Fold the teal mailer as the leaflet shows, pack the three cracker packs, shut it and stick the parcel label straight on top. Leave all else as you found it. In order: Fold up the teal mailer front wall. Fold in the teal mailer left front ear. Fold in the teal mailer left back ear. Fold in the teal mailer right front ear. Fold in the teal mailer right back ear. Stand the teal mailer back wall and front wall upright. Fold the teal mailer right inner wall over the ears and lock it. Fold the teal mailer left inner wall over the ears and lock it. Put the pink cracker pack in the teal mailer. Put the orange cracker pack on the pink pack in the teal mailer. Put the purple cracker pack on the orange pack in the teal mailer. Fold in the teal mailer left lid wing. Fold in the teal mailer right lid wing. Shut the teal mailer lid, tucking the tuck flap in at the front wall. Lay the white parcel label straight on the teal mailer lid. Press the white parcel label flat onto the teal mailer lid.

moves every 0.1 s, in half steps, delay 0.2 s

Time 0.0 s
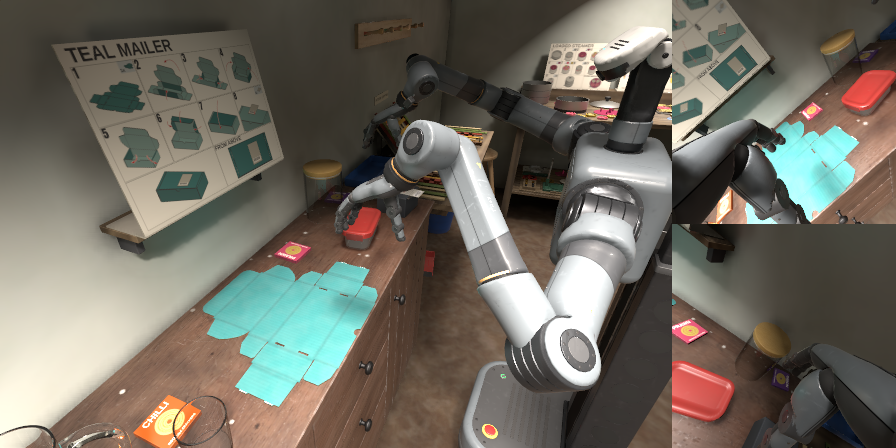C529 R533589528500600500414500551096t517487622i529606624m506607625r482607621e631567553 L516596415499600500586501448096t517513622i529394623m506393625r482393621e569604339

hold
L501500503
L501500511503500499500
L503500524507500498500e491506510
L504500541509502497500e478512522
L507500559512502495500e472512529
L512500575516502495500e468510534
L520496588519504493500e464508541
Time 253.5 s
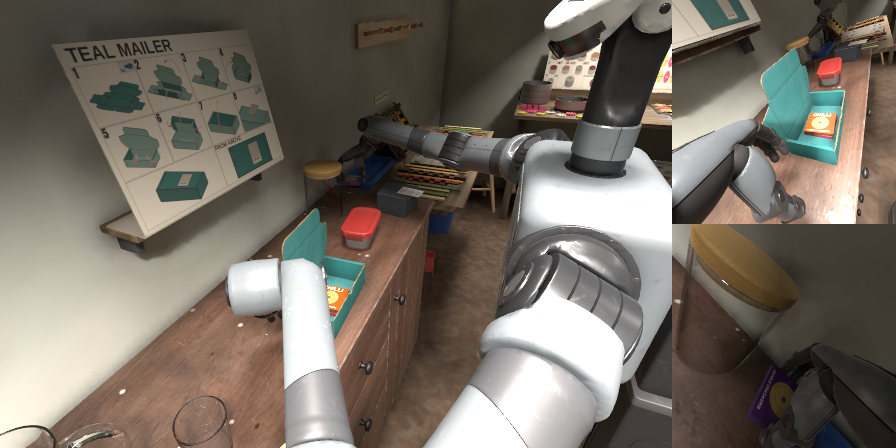C529 R507632569501600506404499529074t517502624i528592625m506594625r483592621e578581487 L476625382524597510538500407060t517491624i527415625m506415625r484415621e503585269

R498470499e499468497 Le506480502
R500476500e499470497 Le506482502
R500482500e499476497 Le506484502
R500490500t500515500r500499500e499486497 L501500498e504490501
R500496500e501492498
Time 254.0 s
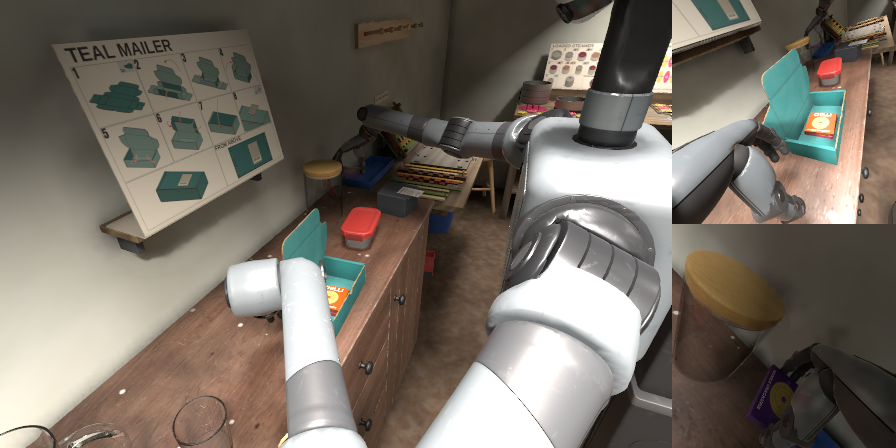C529 R507623569500600506404499529074t517502624i528592625m506594625r483592621e578572487 L476625382524597510538501407060t517491624i527415625m506415625r484415621e504579269

Re503498499
hold
hold
hold
R520496483500496500500
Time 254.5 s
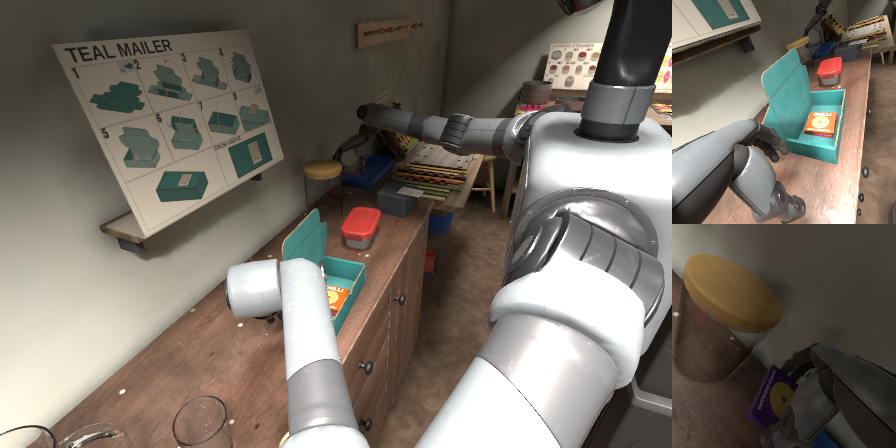C529 R507623569500600506404499529074t516502623i528592625m506594625r483593621e578570487 L476625382524597510538501408060t517491624i527415625m506415625r484415621e505578269

R541494465502494501500
R562494450502492501500 L504498501
R570492438500490500500
R570492430498486499500
R564492424498484499500
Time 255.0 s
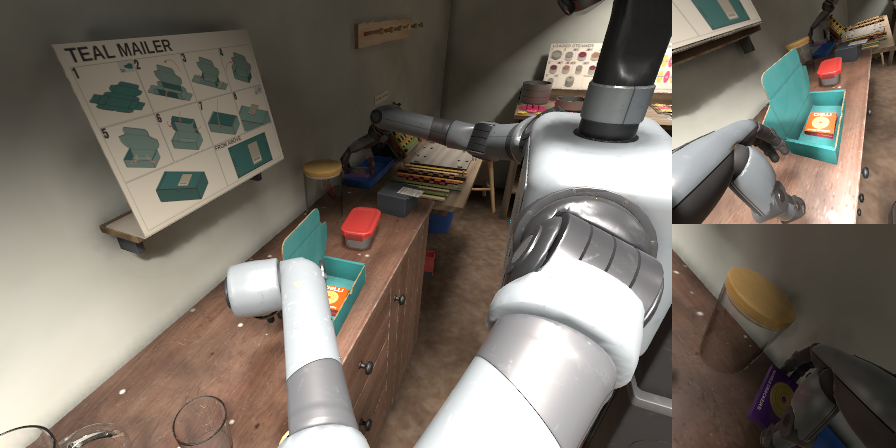C529 R515622563500600507403498525074t516502623i528592625m506594625r483593621e597576489 L476625382524597510538501408060t517491624i527415625m506415625r484415621e505578269

R551494418498480499500
R538496411498476499500
R523500407498472499500
R509502400498468499500
R500502395498466499500t502515500r499498500
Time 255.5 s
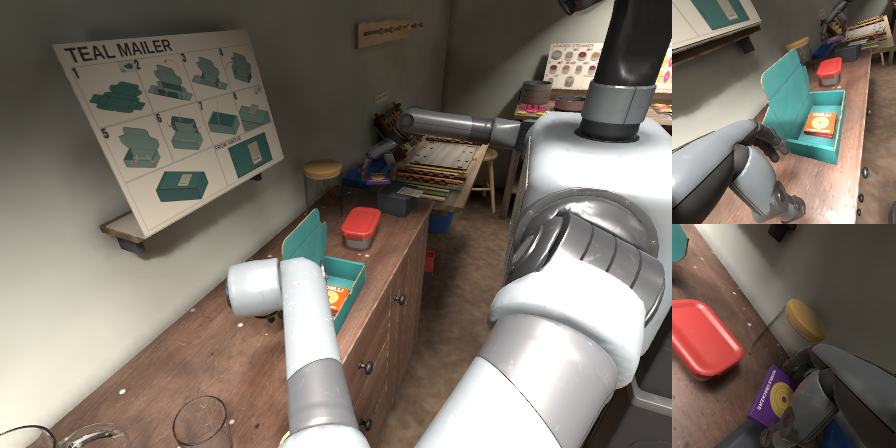C529 R530620542499600508400498509074t516502623i528592625m506594625r483593621e625573485 L476625382524597510538501407060t517491624i527415625m506415625r484415621e505578269

R498502394498464499500
R497502396498464499500
R497502396498464499500
R495502398500464500500
R490504398498464499500
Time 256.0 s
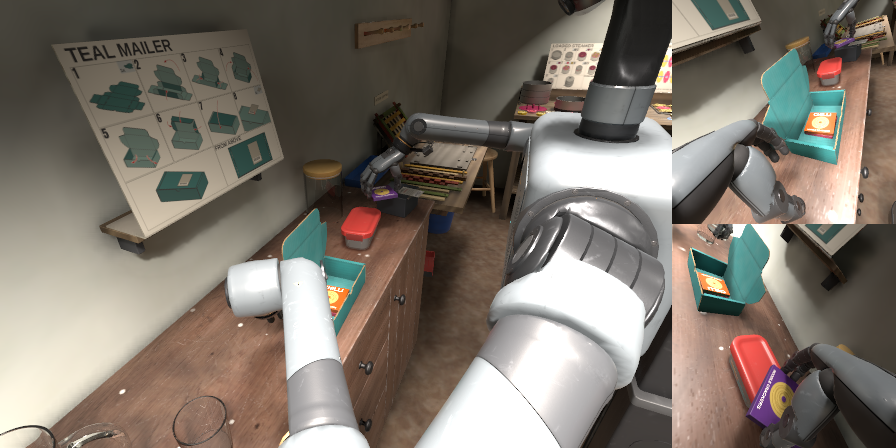C529 R531621512497600507403499475074t517502623i528592625m506594625r483592621e635574480 L476625382524597510538501408060t517491624i527415625m506415625r484415621e505578269

R483506402498464499500
R475508406500464500500 Lt500499500i500501500r500501500
R468510410500464500500 L492500504501492498500m500501500
R461510412499462502500 L486498506503482497500t500497500i500503500m500503500r500503500
R458510413499462502500 L482498509506476495500t500496500i500502500m500501500
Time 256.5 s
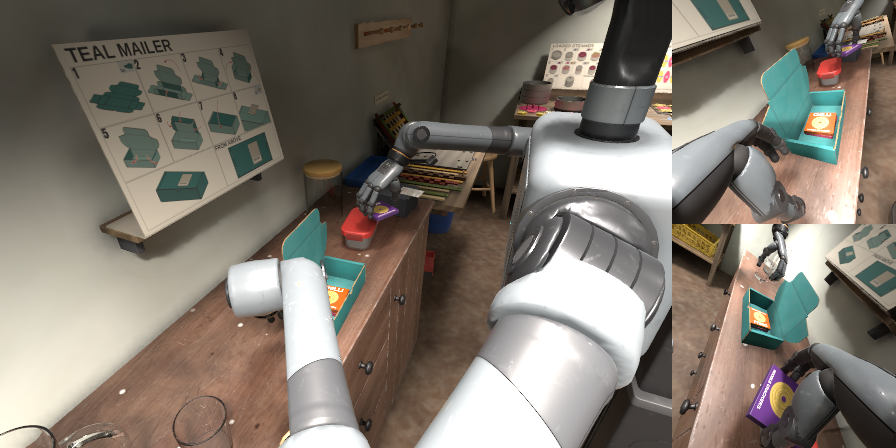C529 R527622488495600506415499447074t517502623i528592625m506594625r483592621e635576480 L476625382524597510538501407059t517491624i527416625m506415625r484415621e505578269

R460510414500464500500 L480498510506472494500t500498500i500502500m500502500
R459510416500464500500 L477498512506468494500t500498500r500503500
R459510416497464501500 L477496512508466494500t500494500i500504500m500503500r500505500
R459510416497468501500 L477496512508466494500t500496500i500505500m500505500
R458510413499472502500 L477498514506466494500i500502500m500501500r500505500
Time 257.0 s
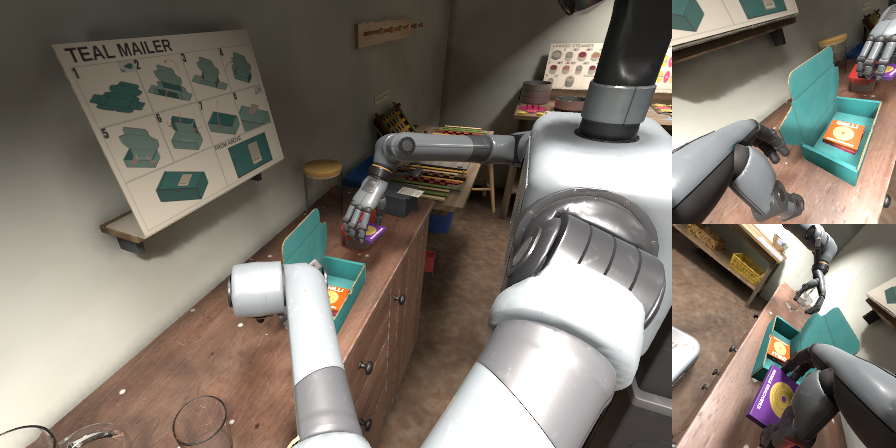C529 R516625464493600505439500421074t517502623i528592625m506594625r483592621e621581484 L471624385525595520558502419054t517488624i527418625m506418625r484418621e506582270

R457510411499480502500t500515500i500491500m500495499r499498500 L477498514506466494500t500494499i500504499m500503499r500503500
R457512411499486502500 L477498514508466494500t500497500i500504500m500505500r500504500
R458512413 L479498512508466494500t500496500i500505500m500505500
R459510418 L481496513506468495500t500498500i500504500m500504500r500503500
R466508428 L484498510506474495500i500501500m500501500
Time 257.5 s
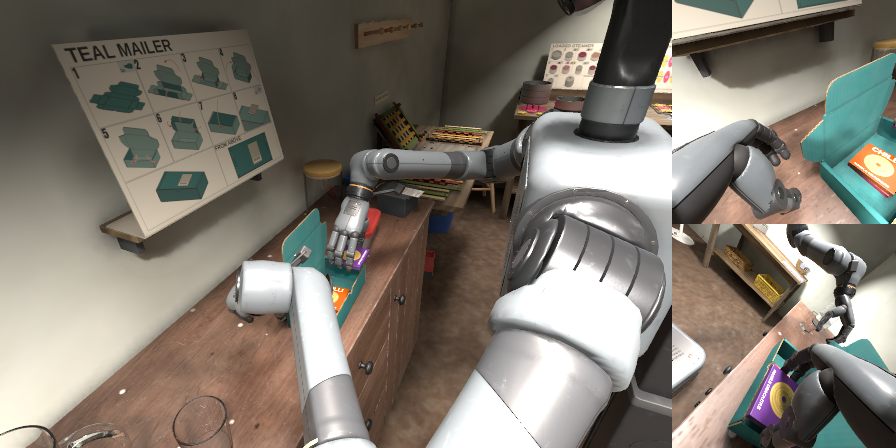C529 R505628440492600503459499409074t517502623i528592625m506594624r483592621e602590483 L464623389523591535581502442041t517481623i526424624m506422624r485425621e508590274

R474506443 L487498508505480497500t500494500i500502500m500501500
R485502468 L492498504503488499500t500501500i500499500
Lt500496500i500503500m500502500
L502500501t500502500i500501500
L501500503
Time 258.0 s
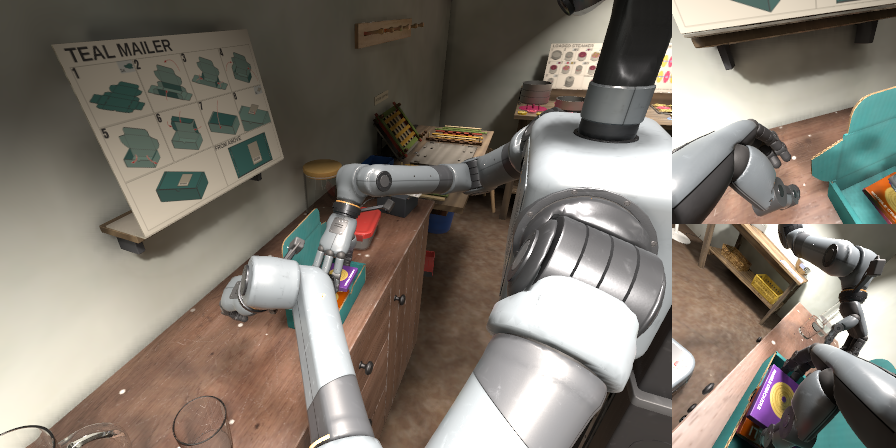C529 R496630423491600503460499409074t517502623i528592625m506594624r483592621e589595478 L460622391518588544592500462034t517478623i526427624m506426624r485428621e509596278

Li500499500
L500500500
R492510504
R481530509501500498500
R476546509
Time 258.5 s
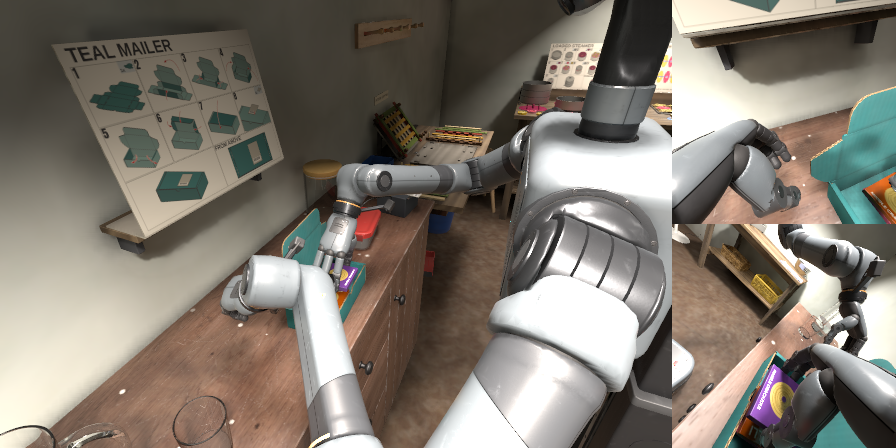C529 R496631423491600502460498409074t517502623i528592625m506594624r483592621e589595478 L460622392518588544592500462034t517479623i526428624m506428624r485428621e509596278

R481556509
R490554505
R497538501
R500520500t500508500i500496500m500498500r500499500
Rt499500500i500499500m500499500r500499500
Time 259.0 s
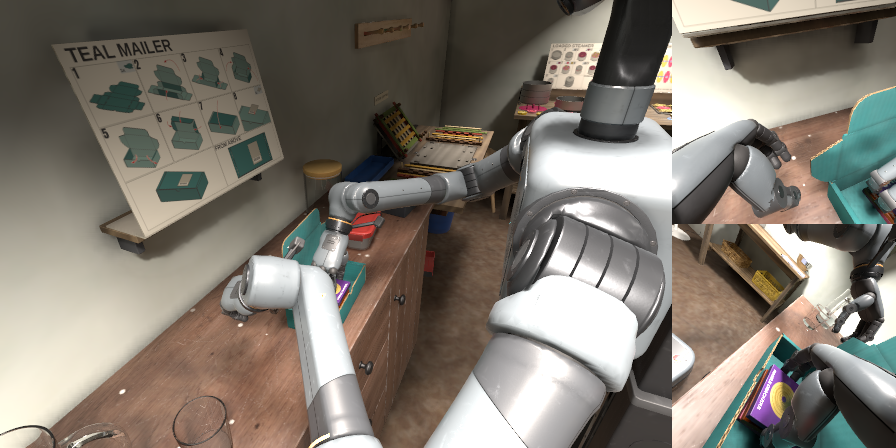C529 R492643425492600502460499409074t517502623i528592625m506594624r483592621e587599475 L460622392518588544592500462034t517479623i526428624m506428624r485428621e509596278

Rt500499500i500501500m500501500r500501500
R500500500t500499500i500502500m500502500r500502500
Rt500499500i500503500m500503500r500503500
Rt500498500i500503500m500503500r500503500
Rt500492500i501507500m500508500r499508500
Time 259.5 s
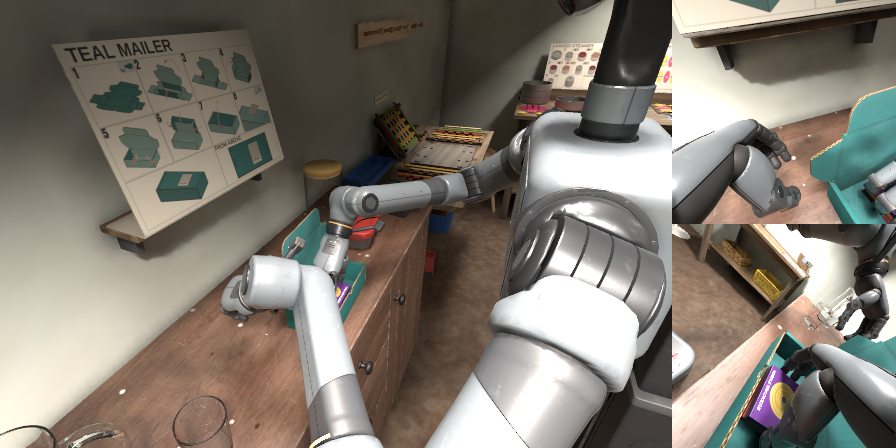C529 R492645425492600503460499409079t516499623i528594624m506595624r483594621e587599475 L460622392518588544592501462034t517479623i526428624m506428624r485428621e509596278

Rt501490499i501507500m500510500r499511500
Rt501492499m500507500r499508500
Ri500504499
hold
Ri500502500
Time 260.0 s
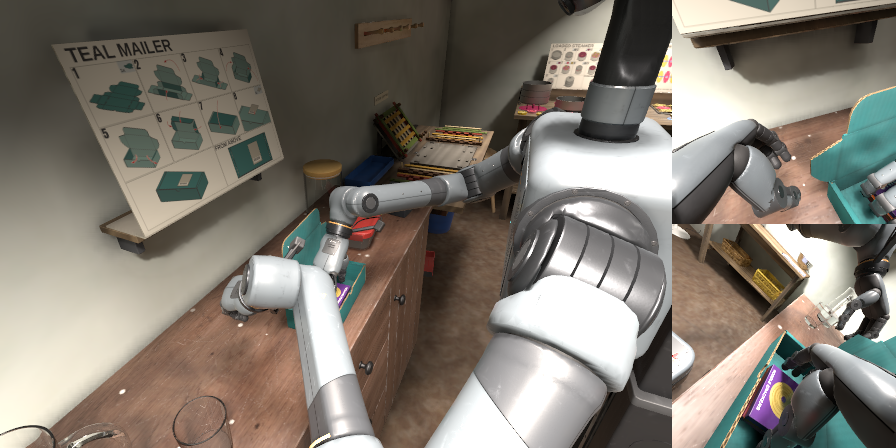C529 R492645425492600503460499409096t517489622i529603624m506605624r482605621e587599475 L460622392518588544592501462034t517479623i526428624m506428624r485428621e509596278

hold
hold
hold
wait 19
R504508499505500506500
R508514496507500513500
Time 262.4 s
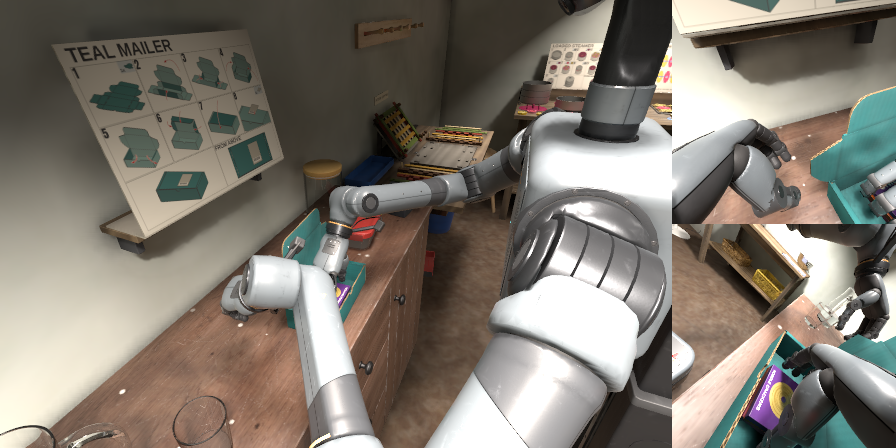C529 R492645425492600503460499409096t517488622i529605624m506605624r482605621e587599475 L460622392518588544592501461034t517479623i526428624m506428624r485428621e509596278

R509516497508500515500
R508516496508500513500
R505518497
R503518499501500503500
R500520500
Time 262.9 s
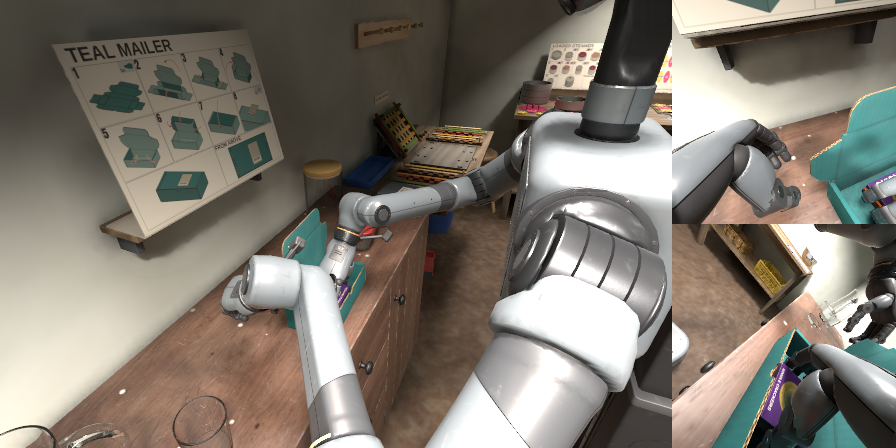C529 R493648425482598508460500409096t517488622i529605624m506605624r482605621e592601474 L460622392518588544592501461034t517479623i526428624m506428624r485428621e509596278

R500518500
R502516501
hold
hold
Ri500498501
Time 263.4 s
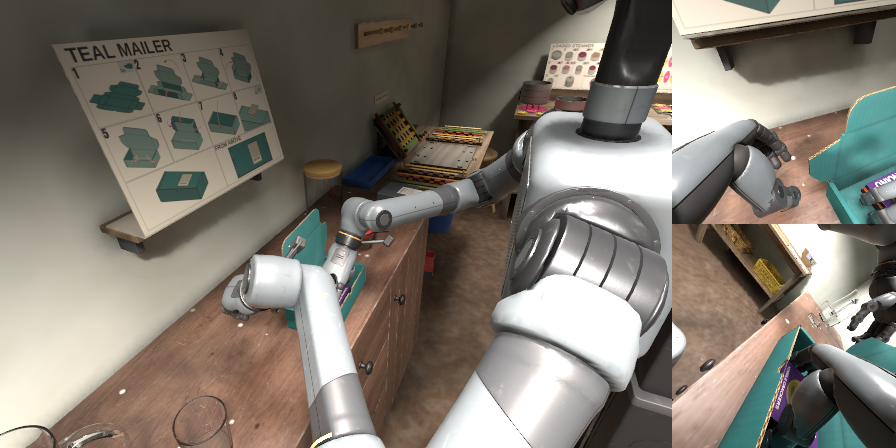C529 R493651425480598507459499409096t517488622i529606623m506605624r482605621e593602474 L460622392518588544592501461034t517479623i526428624m506428624r485428621e509596278

hold
hold
Rt500501500
L495500503
R502516501 L483502514501500498500
R502520501i500498500 L470504528503500497500i500499500
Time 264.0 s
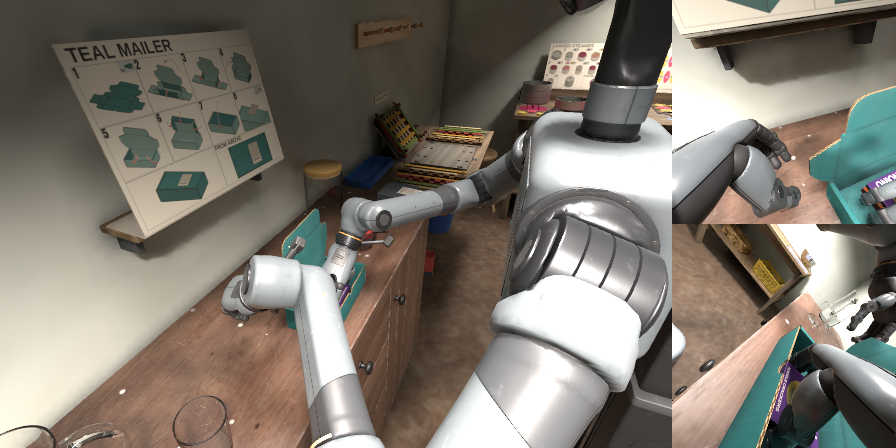C529 R493651424480598507459498409096t517488622i529605624m506605624r482605621e593602474 L460622392518588544592501461034t517479623i526428624m506428624r485428621e509596278

R502524501 L467506544505500497500t500496500i500501500m500501500
R502526501t500502500 L474508550505500497500t500499500r500501500
R501528503 L488508551507498498500t500497500
L501508542505498497500t500501500
Rt501505501 L514506521503500499500
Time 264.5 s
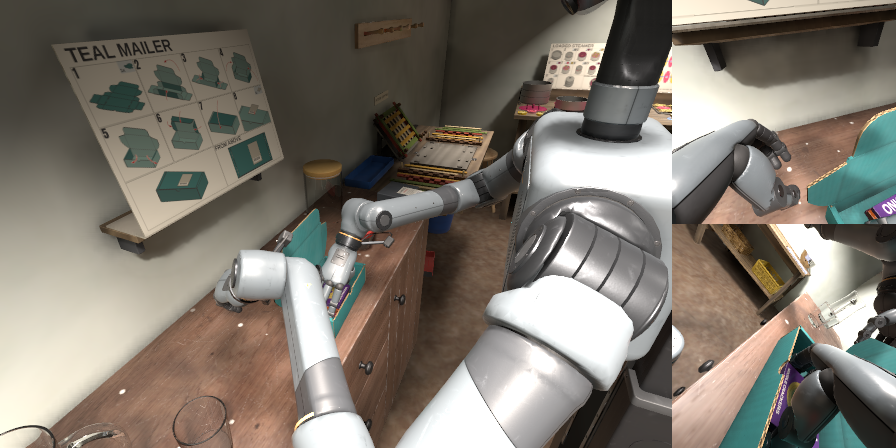C529 R493651424479598506459497409096t516487621i529604624m506605624r482605621e593602473 L455623400520586546592500461032t517477623i526428624m506428624r485428621e505598287

Rt501506501 L523504499503500499500
L533504489505500497500t500502500
L537504491510500495500t499503500i500499500m500499500r500499500
Rm500500501 L537506497519500491500
Rt502505501 L536508505526500489500t500504500
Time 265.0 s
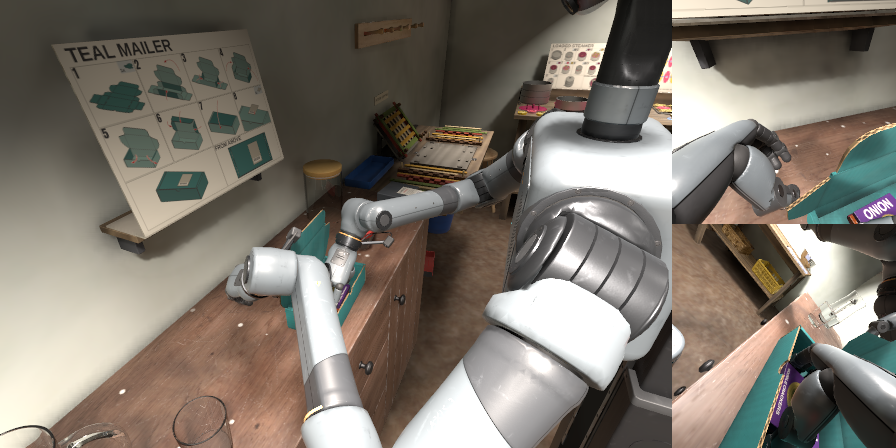C529 R493651424480598507459498409096t516487621i529604624m506606624r482605621e593602473 L460623405521584550592500462031t517477623i526429624m506429624r485429621e507602288

L535508515526500489500t500505501
L534506525524500489500t501503501i500501500m500501500r500501500
L528506532520500490500t502499501
R503528503i500501499 L517508533517500493500t503494499i500503499m500502499r500504500
L507508530513500493500t503488498i500506499m500503499
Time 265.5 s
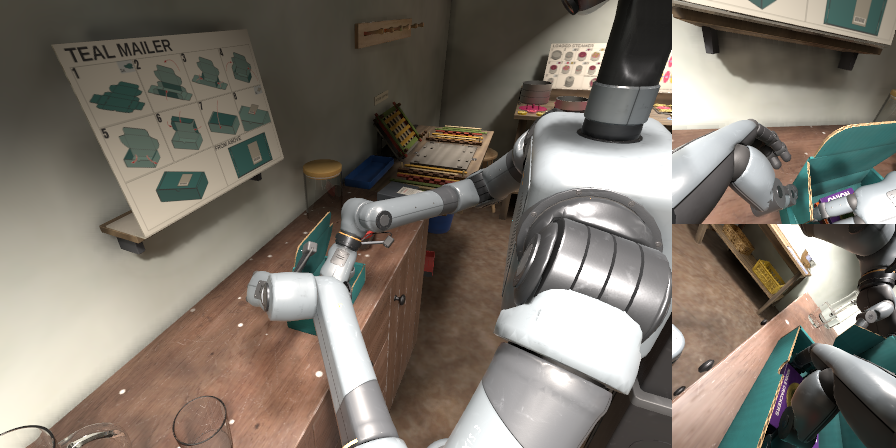C529 R493651424479598507460498408096t517488621i529604624m506605625r482605621e593602474 L470624406527570566592500462032t515476623i526428624m506428624r485428621e517608284

L503508524508500494500t502492499i500504500r500505500
L500506519505500497500t501499500i500501500m500501500
Rm500501500 L497504516504500499500t501501500i500500501m500501500r500503500
L496502513504500499500t501500500i500501500m500502500r500501500
Ri500501499 L495500509503500497500t501498500
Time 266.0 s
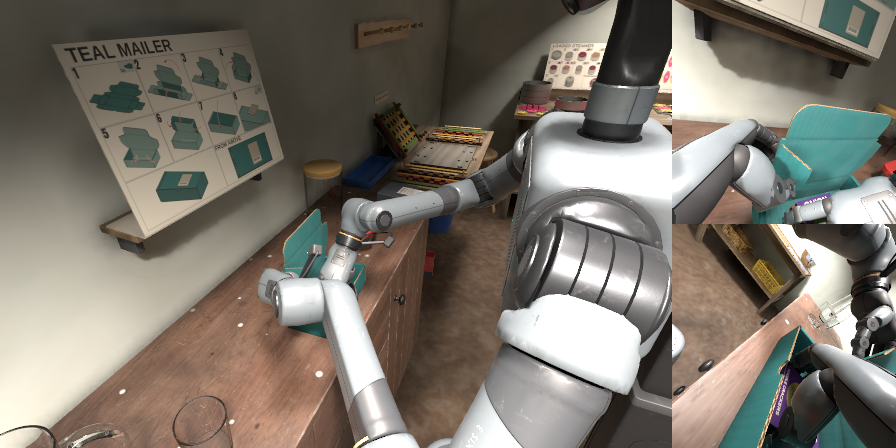C529 R493651424479598507460498409096t516489621i529604624m506605625r482605621e593602474 L473624413531561573592500462019t517468622i525433624m506431623r486433621e520612288

Rt503504501 L496500507t501499501
Ri500501499 L493498508503500499500t501499500i500501500
Ri500501499 Lt501498500r500501500
Ri500502499 L494500505
Li500501500m500501501
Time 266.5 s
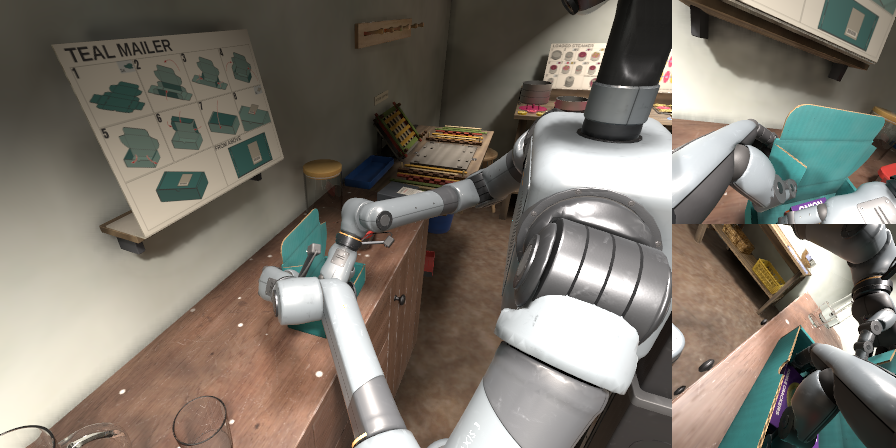C529 R493651424479598507460498409096t516489621i529604624m506606625r482605621e593602474 L473624415532558575592500461020t517469623i525434624m506433623r486434621e520613290

Ri500503498
L497502503i500502500
Ri500503498 Lt501497500m500502500
Ri500504498
Rt503504501 Li500502500
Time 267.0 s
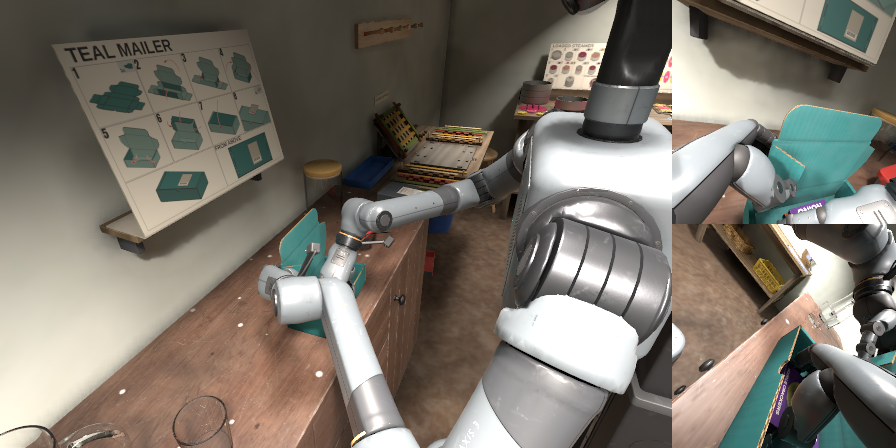C529 R493651424479598507460498409096t517489621i529605624m506606625r482605621e593602474 L473623416532558575592500461019t517469623i525434624m506434624r486435621e520613290

Lt501497499i500503499m500502499
Ri500504498m500499500 Lt500496499
Rt504504501i501505497
Lt501495499i500502500r500501500
Lt501494499i500503500m500502500
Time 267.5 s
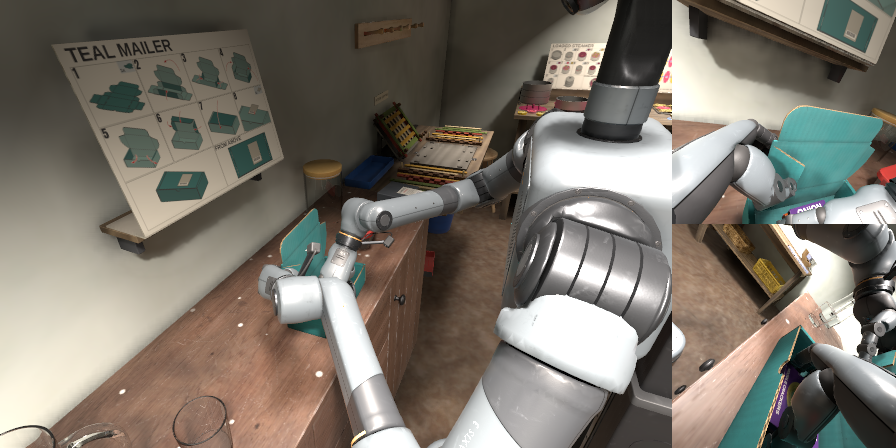C529 R493651424479598508460499409096t517489621i529605624m506606624r482605621e593602474 L473623416532558575592500461015t517468623i525436624m506436624r486435621e520613290

R502528501
Ri501505497 Li500504499m500502500r500501500
Rm500498501 L496502501501500498500t501495499i500504499m500503500
Li500504499
Lr500501500
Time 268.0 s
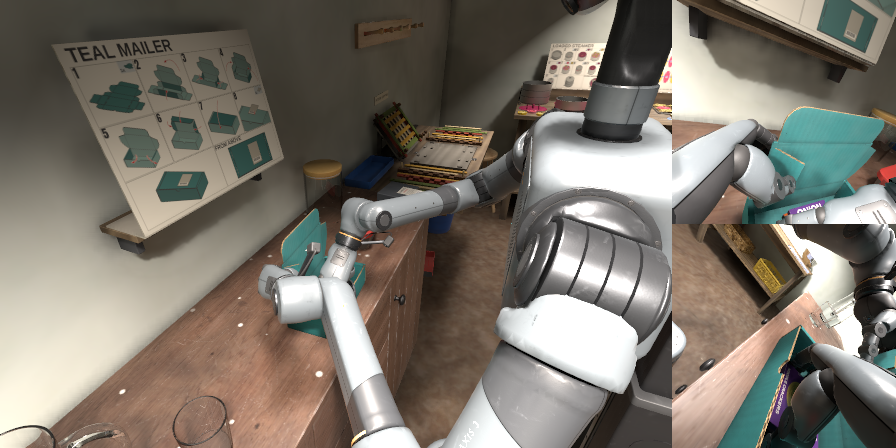C529 R493651424480598508460499408096t517490621i529606623m506607624r482605621e593602474 L473623416532558575592500461011t517465623i525437624m506437624r486436621e520613290

Ri501506497 Li500504499m500503499
Rm500497501 Lt500496498
Lr500501500
L496502499t500496499
Ri501506497
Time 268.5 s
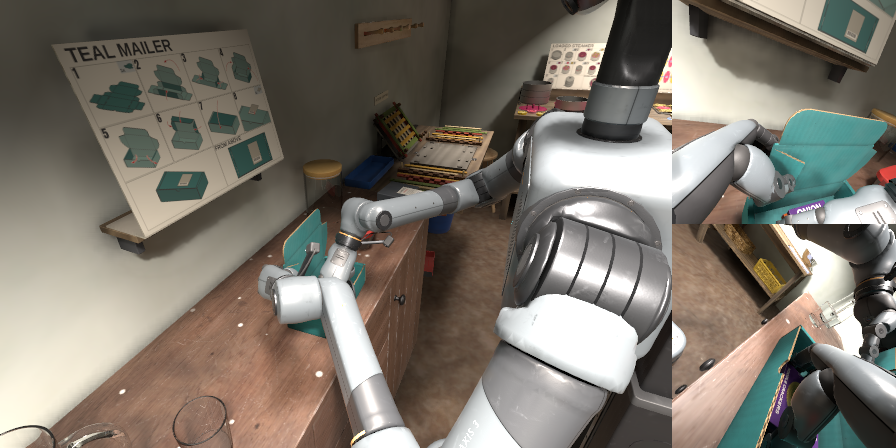C529 R493651424479598508460499408096t517490621i529606623m506607624r482605621e593602474 L473623416532558575592499461007t517463622i525439624m506439624r486437621e520613290

Ri501506497 L497504497r500501500
R502524501i501506497m500496501 L495504494497500501500t500498500i500502500
R502502501 L495504494t500499500i500501500m500501500
R502476501 L495504494t500501500i500499500m500499500r500499500
R500442500t501500501i501506497m500497501 L498504493498500499500r500498500
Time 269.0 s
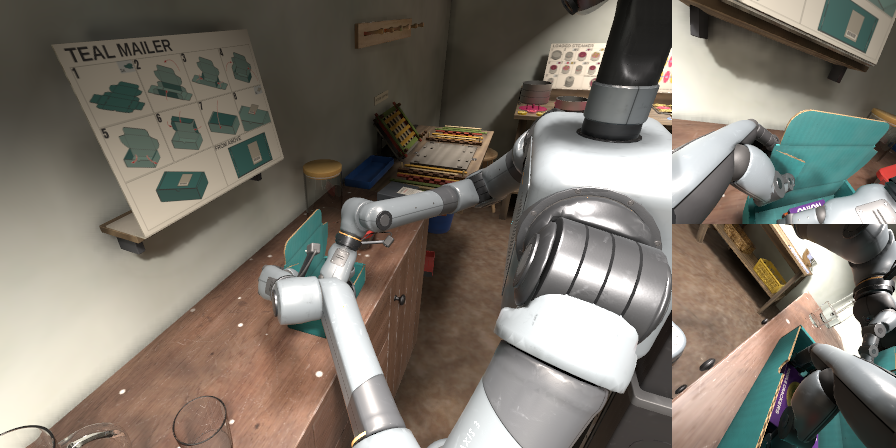C529 R493651424479598508460499408096t517490621i529606623m506607624r482605621e593602474 L473623416532558575592500461006t517462622i525440624m506439624r486438621e520613290

R502420501t498499501i500498501m500499500r500498500 L500502494497500501500t500499500i500501500m500501500r500499500
R505426506499502497500t497498500i500496501m500501499r500499500 L501502496t500499500i500501500m500501500e499492496
R505442510499504497500t497501501i499494502m500499499r500497500 L499502496497500501500t500501499i500499499m500498499r500498500
R508464513497506497500 L497502491t500509500i501492500m500492500r499493500
R509484518497506495500t499503501i499495501m500498500r500497500 L496500486496500501500t500505500i500496500m500497500r500499500
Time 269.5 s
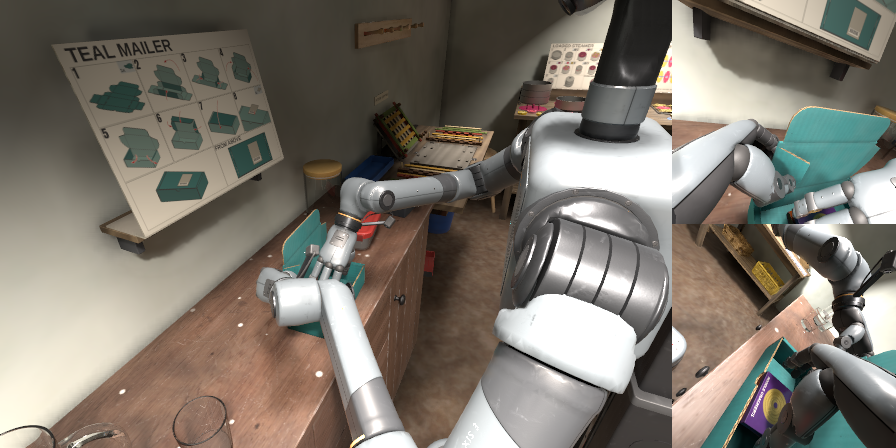C529 R494637425482598508459500409096t519491623i529606624m506602625r482604621e592597477 L472624414531560574592500461009t517464623i525439624m506438625r486437621e520612289

R511492518495506494500t500505501i500497501m500499500r500497500 L493498483495500503500t500510500i501492500m500495500r500495500
R511496518495508496500t500510502i500495501m500498500r500495500 L492496479492500504500t500508500i500496500m500498500r500498500
R512496521497508497500t500503500i500496500m500495500 L492494466488500505500t500513500i501493501m500494500r499493500
R513496519497508495500t500506501i500497500m500497500r500496500 L492492453483500507500t500506501i500498501m500497501r500497500
R511496518495508494500t500497499i500502499m500498500 L497492444480504510500i500498500m500496500r500496500
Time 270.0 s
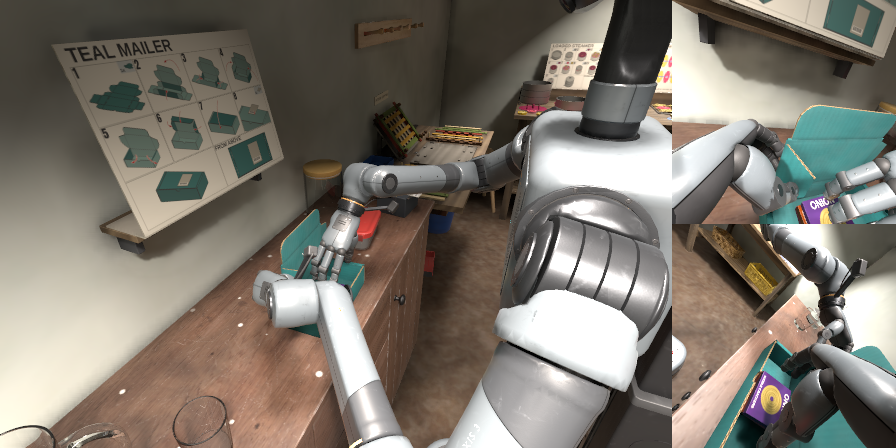C529 R496631429485599506453499412087t517497624i528599625m506601624r483599621e595594479 L471624410530564571592500461028t517475623i526430624m506432624r485432621e519609286

R511496518495508494500t500500499i500498499m500495500r500495500 L505494445479510512500i500498500m500496500r500496500
R511498518495508494500r500495500 L512494456479516514500m500497500
R511498518497506497500t500502499i500496500m500495500r500495500 L518494468481522515500t500501500i500498500m500498500
R512498521497506497500t500504500i499494500m500495500r500496500 L524496483483526515500t500502500i500497500m500498500r500498500
R512496521495508494500t500505500m500495500r500495500 L526498491485530514500i500498500
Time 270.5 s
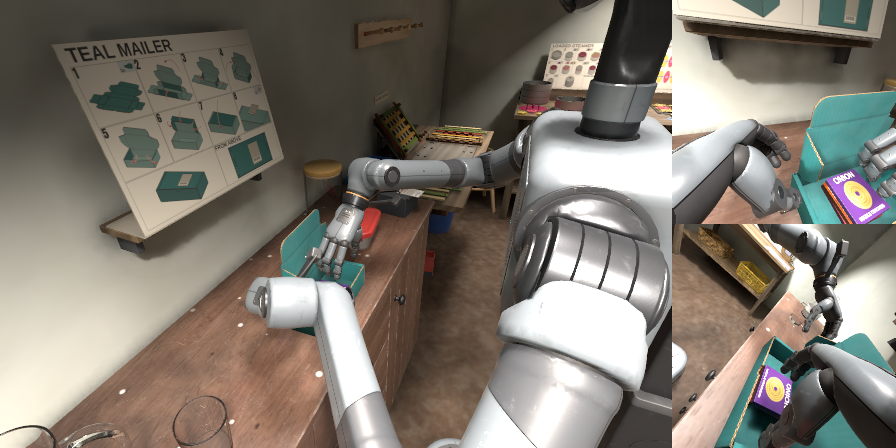C529 R500630434490599503447498415078t517499624i528594625m506594624r483593621e599593481 L471623396526578557589502455039t517481624i526426625m506425625r485425621e516600275

R513496519495508494500t500505500i500495500m500495500 L523500493487532515500t500503500i500497500m500497500r500497500
R510496520497508495500t500504500i500495500m500495500r500495500 L523500493487532515500r500498500
R511496518495508494500t500504500i499495500m500495500r500496500 L525498493486530517500t500504500i500496500m500496500r500496500
R511496518495508496500t500504500i500495500m500495500r500495500 L527498494486530517500t500502500i500498500m500498500r500498500
R512496521497508497500t500504500i500495500m500495500r500496500 L526498498486530517500t500505500i500496500m500496500r500496500e477468499
